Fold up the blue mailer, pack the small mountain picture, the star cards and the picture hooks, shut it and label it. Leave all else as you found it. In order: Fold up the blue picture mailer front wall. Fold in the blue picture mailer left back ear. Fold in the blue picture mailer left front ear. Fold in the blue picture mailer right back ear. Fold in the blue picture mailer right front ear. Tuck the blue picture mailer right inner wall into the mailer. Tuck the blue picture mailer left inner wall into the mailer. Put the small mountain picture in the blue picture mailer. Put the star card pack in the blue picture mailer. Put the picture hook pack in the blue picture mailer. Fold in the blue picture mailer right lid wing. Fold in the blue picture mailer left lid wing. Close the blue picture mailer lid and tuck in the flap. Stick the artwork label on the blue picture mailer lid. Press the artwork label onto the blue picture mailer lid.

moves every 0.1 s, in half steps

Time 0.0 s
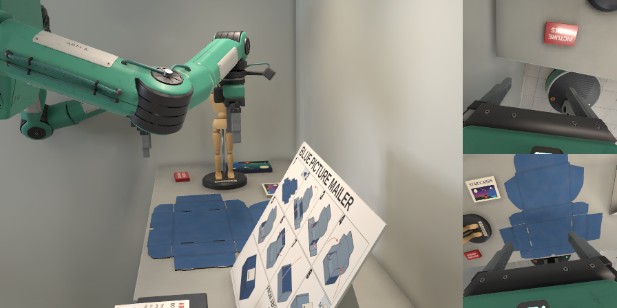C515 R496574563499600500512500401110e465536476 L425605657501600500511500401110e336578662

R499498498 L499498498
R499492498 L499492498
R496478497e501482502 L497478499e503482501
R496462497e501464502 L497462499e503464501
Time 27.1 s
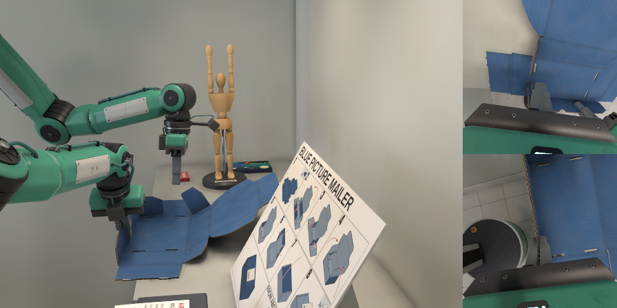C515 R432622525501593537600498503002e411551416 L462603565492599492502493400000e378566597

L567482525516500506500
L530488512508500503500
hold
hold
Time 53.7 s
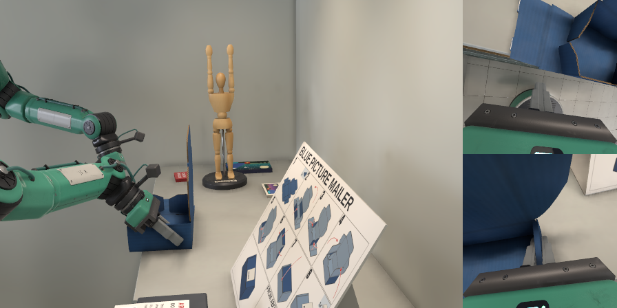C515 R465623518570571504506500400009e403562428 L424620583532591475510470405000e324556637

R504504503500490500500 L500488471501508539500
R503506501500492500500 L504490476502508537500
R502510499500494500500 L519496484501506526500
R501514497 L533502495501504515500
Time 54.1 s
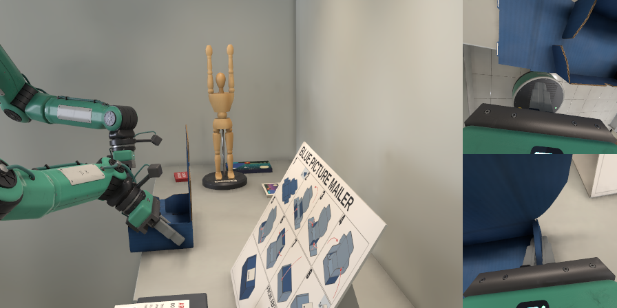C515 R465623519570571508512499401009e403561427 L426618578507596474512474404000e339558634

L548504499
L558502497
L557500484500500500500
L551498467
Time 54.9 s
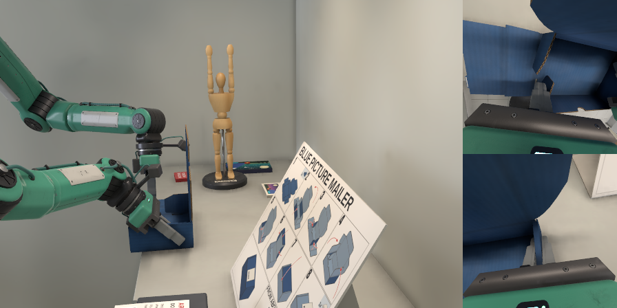C515 R465623519570571508512499401009e403561427 L443619566503597474512474404000e357564621

L480498450
L477498462
L483500479
L494494492501500497500
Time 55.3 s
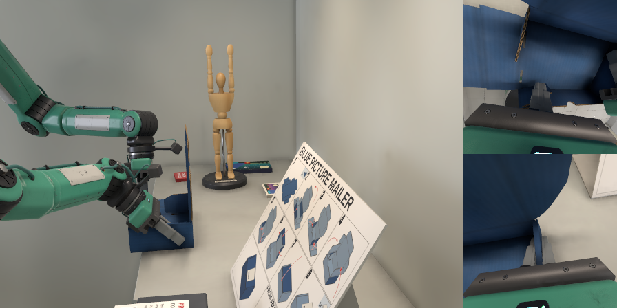C515 R465623519570571509513500401009e403561427 L439618558504597474512474404000e356566618

L499466503506496488500
L500436509511494477500
L491436522514494469500
L476456534513494467500
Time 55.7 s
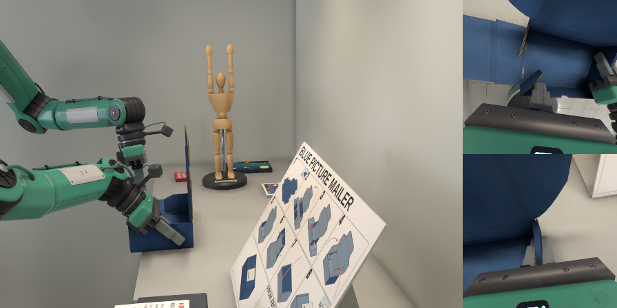C515 R465623519570571509513500401009e403561427 L438608560519596481512479403000e351564623

L461478549514494469500
L452492558514494469500
L450498562513494467500e408464557
L450502562513496467500
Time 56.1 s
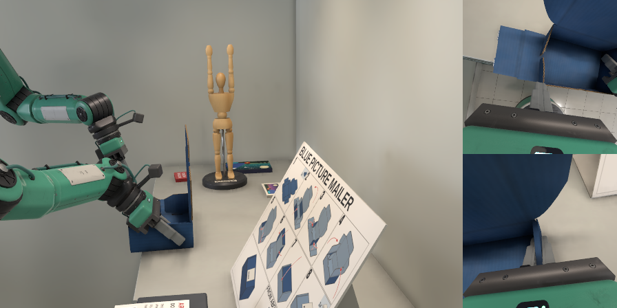C515 R465623519570571508513499401009e403561427 L429606572542590492512486402000e333558634

L451512561507494468500
L459526559500494467500
L471542551490494469500
L483554543481494474500
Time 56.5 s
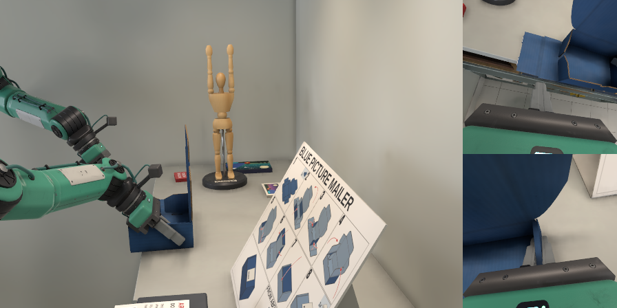C515 R465623519570571508513500401009e404561427 L420611585562578495513483402000e313550641

R500514496 L491560537475496476500
L495556531474496479500
L497534517484498485500
hold
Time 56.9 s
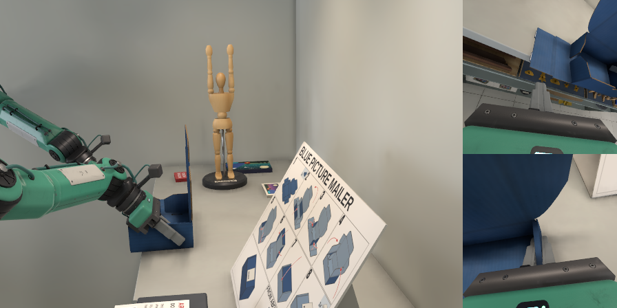C515 R465623519570571508512499401009e404561427 L419622591573567484511466407000e302549639

L500500500
L499500498
L504504498500498500536
L519526498
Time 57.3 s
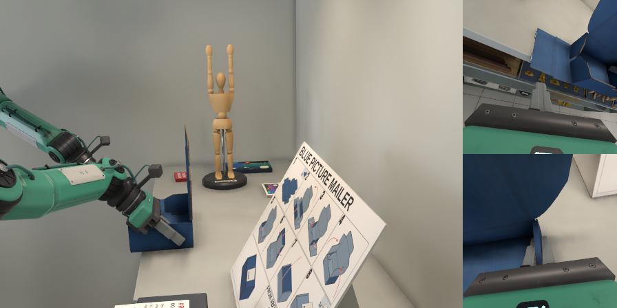C515 R465623519570571508512499401009e404561427 L419622592574566485511466407004e302550638

L533550500499498503500
L537556503
L534548502500500500500
L537534504
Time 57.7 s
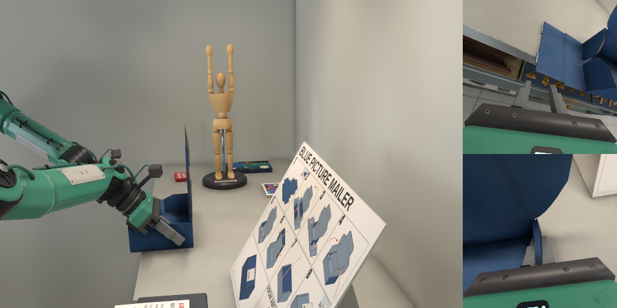C515 R465623519570571508512499401009e404561427 L426633592573566485512465407036e309557634

L544520504
L533498504
L516474501e519486517
L504450498
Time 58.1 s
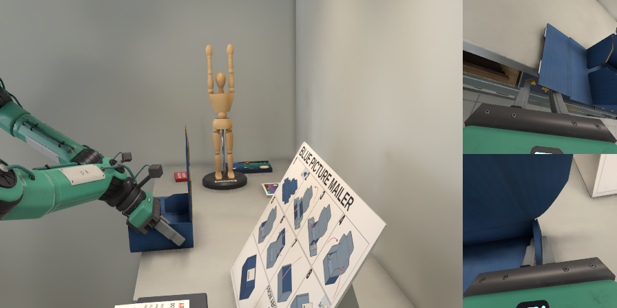C515 R465623519570571508512500401009e403561427 L433634593573566485512465407036e315558634

L503432496
L504428489
L505430482
L505432473
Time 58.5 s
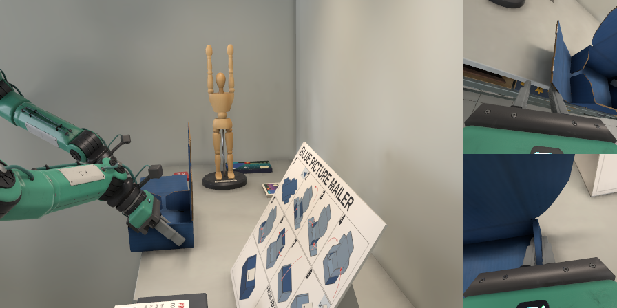C515 R465623519570571509511502401009e403561427 L433620591573567485512466407036e315552639

L505436464
L506448457
L506460453
L507470450e516520483
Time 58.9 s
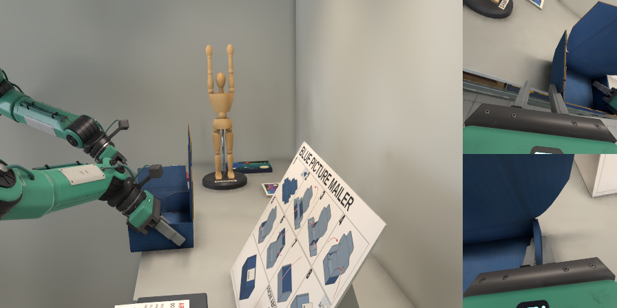C515 R465623519570571509512500401009e403561427 L435610584573567485512466407036e317553639

L506478453e517522481
L503486470e509514487
L499498494e502502499
L494510534e492478521
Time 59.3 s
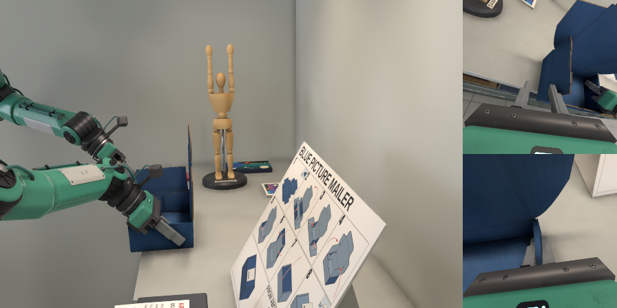C515 R465623519570571509512500401009e403561427 L436606577573566485512466407036e319556636

L489520570
L487524588
L489522594
L490518587
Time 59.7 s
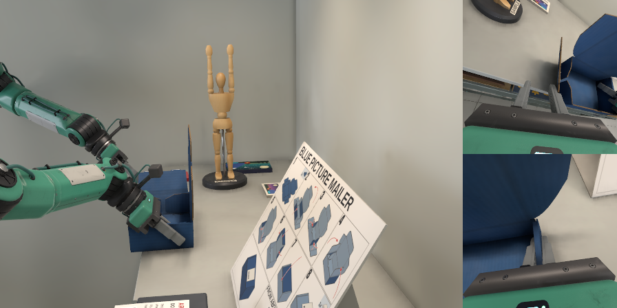C515 R465623519570571508512499401009e403561427 L433611595573566485512465407036e315546645

L498512574498498501500
L521510550484486503500
L546508527467474505500
L566508508459470506500
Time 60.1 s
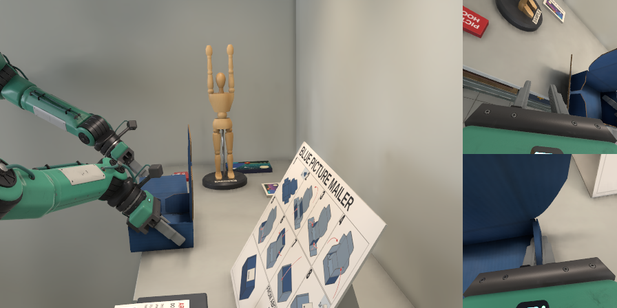C515 R465623519570571508512500401009e403561427 L438613606574566483522454414036e317542648

L574506502457470507500e558522488
L565506491461472507500
L546504485468476507500
L522502485482486504500
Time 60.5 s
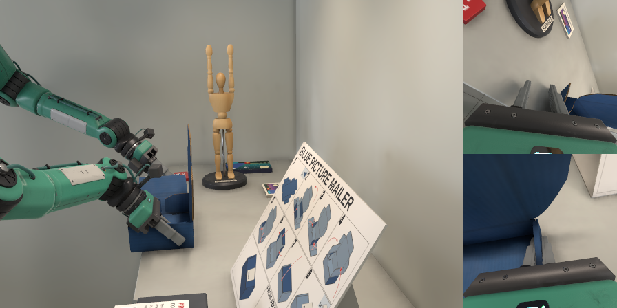C515 R465623519570571508512499401009e403561427 L451615605574564480540434436036e327548644

hold
L500498500500500500500
hold
hold
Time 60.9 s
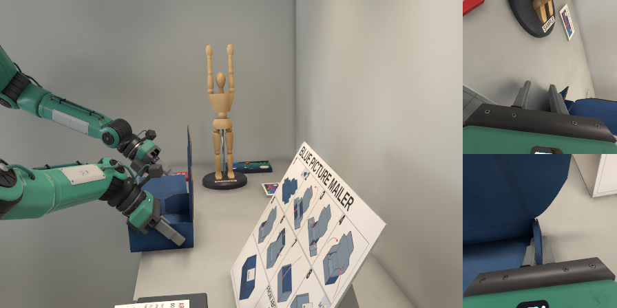C515 R465623519570571508512500401009e403561427 L452615605574564479542432439036e328549643

L506498480
L511490457
L511466430
L511444415
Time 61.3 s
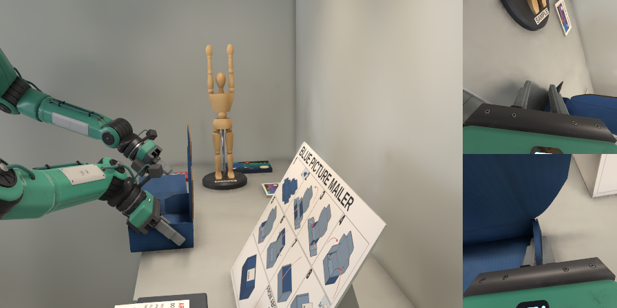C515 R465623519570571508512499401009e403561427 L454612597574564479541432439036e329554639

L510460413496500500500
L510492418490500498500
L508510428493502499500e516536459
L508512437e518530463
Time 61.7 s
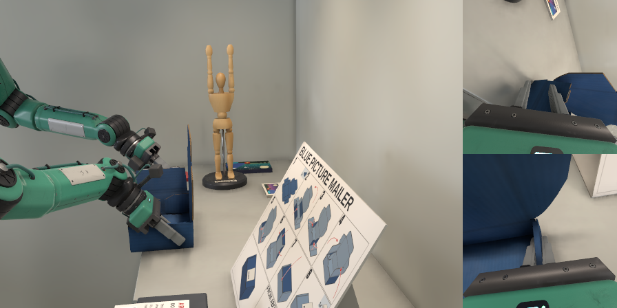C515 R465623519570571508512499401009e404561427 L455608582574562476541429442036e330562631

L507506450505504502500
L504510458515508504500
L504510471530514503500
L503514479542520504500
